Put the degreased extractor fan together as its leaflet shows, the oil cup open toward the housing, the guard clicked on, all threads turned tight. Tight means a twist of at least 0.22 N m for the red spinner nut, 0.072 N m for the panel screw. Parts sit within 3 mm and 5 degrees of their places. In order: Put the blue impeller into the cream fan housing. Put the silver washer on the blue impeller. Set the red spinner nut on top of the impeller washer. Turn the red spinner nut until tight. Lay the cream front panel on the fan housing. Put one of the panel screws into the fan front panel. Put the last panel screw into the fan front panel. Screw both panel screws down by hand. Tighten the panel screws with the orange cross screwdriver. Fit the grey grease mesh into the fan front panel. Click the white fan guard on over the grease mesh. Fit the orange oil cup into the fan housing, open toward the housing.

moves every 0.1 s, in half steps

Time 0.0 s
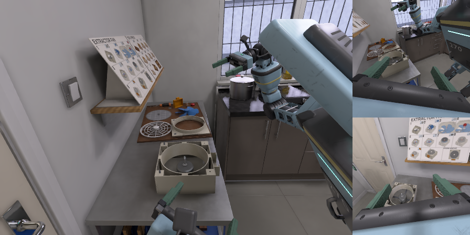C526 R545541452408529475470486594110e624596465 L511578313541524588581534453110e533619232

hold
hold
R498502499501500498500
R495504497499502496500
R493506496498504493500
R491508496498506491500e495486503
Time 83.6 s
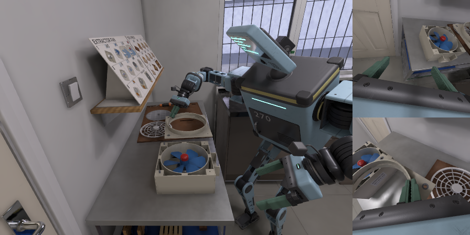C526 R487612486451567445425500566003e548574583 L550599340429564528537500593110e664583319

R492490395
R490492394499502498500
R492492397499502498500
R492488397498504499500e420510409
R492488397
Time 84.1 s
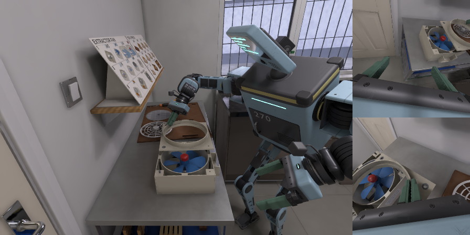C526 R484610455449568447427500569003e523579560 L550599340429564528537500593110e664583319

R492488395498502499500
R494488395
R494488403498502499500
R497492441
R499496481
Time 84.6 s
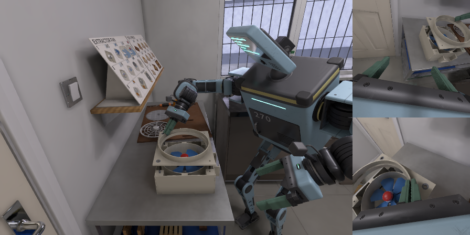C526 R482607429448568448429499570003e510581535 L550599340429564528537500593110e664583319

hold
R501498502497500497500
hold
hold
R499526502497500497500e504506509
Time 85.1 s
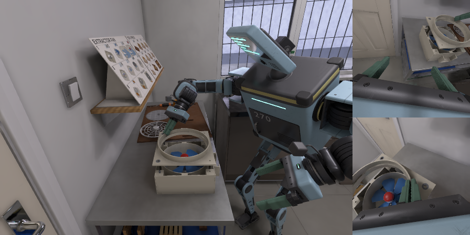C526 R482607429448568447429500570003e510581535 L550599340429564528537500593110e664583319

R501552502495500497500e506516510
R501552502497500497500
R502536501
R500524500499500498500
R500520500
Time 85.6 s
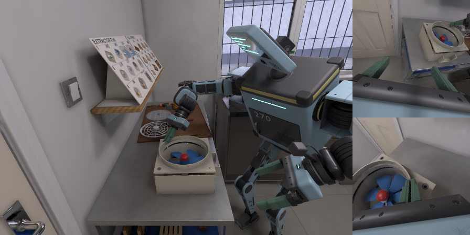C526 R482618430449567446429503570003e511585537 L550599340429564528537500593110e665583319

R500518500
R500518500
R502510501
R502506501
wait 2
R500504500
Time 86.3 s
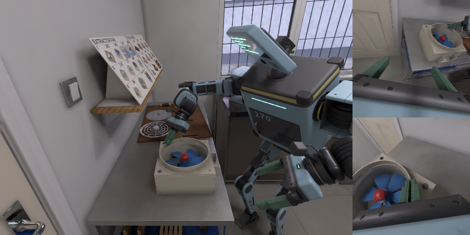C526 R482621430450567446429503570003e511587537 L550599340429564528537500593110e665583319

R501504498500500500521
hold
hold
R500500500
R500494500
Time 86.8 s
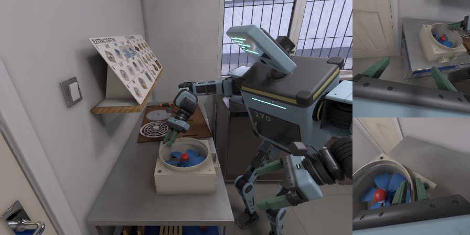C526 R482621429450567446429503570024e511587537 L550599340429564528537500593110e665583319

R502470501
R503446505
R505446528503500497500
R510462556506500493500
R514488582508500492500e527476569
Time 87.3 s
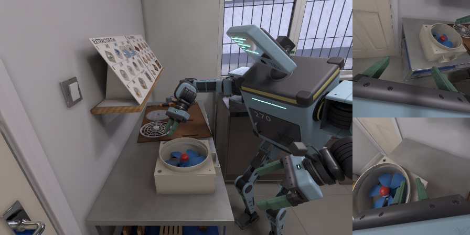C526 R484610438452570448429503570024e512582541 L550599340429564528537500593110e665583319

R516508597508500492500e540482585
R516518604508500492500e549488587
R518520604511502490500
R518518604511502490500
R518518604511500490500
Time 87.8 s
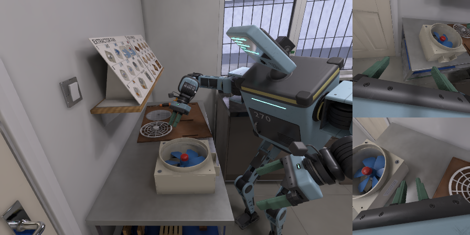C526 R489615466457578455430503571024e526578564 L550599340429564528537500593110e665583319

R518520604509500490500
R518518604509500490500
R517518602511500490500
R519518602511502490500
R518518604511502490500
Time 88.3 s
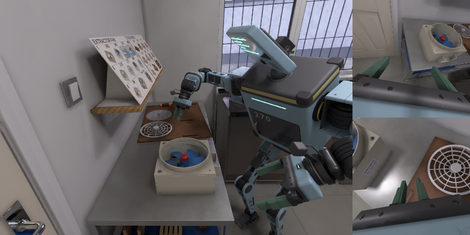C526 R494620494464585462431502572024e547574582 L550599340429564528537500593110e665583319

R518518604511500490500
R518518604511500490500e582488536
R518518604509502490500e579494529
R516518604509502490500
R518518604511500490500
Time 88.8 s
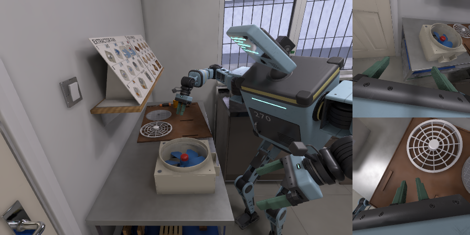C526 R498624522471591470431502573024e569571591 L550599340429564528537500593110e665583319

R518518604511500490500
R518518604511502490497
R518518604511502490500e548492504
R518516604509500490500e543496503
R518516604509500490500e537494501
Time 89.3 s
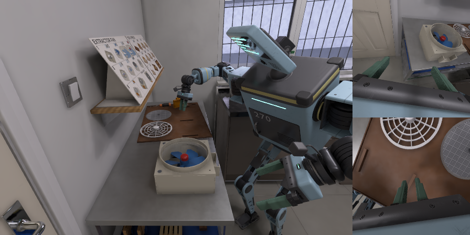C526 R503629548479595478432502573021e584567593 L550599340429564528537500593110e665583319

R518516604511502490500e531494502
R520518605511502490500e525494500
R518518604511502490500e521492499
R518518604511500490500e513496499
R518514604509500490500e506498500
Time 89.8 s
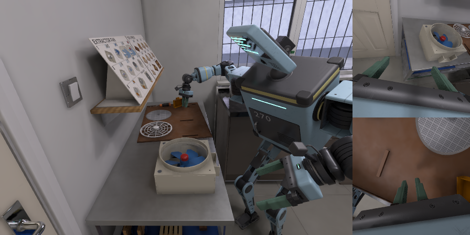C526 R508633579488598488432501574021e591566593 L550599340429564528537500593110e665583319

R518516604509502490500e500500500
R519518602511502490500
R518516604511500490500
R518516604511500490500
R518516604511502490500e479506501
